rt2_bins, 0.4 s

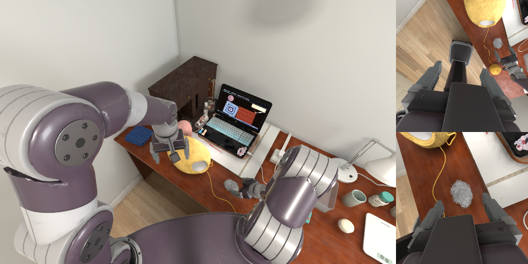R 344 -297 85, 52 32 -79, 52 -85 0, 94. L 350 24 482, 0 0 -100, 0 -100 0, 94. Camera 16 -14 1024, 62 -10 -78, -17 -99 0

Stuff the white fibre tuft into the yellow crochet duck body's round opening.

0 139 136 89 128 128 128 0 128 128 128 128 128 128 0
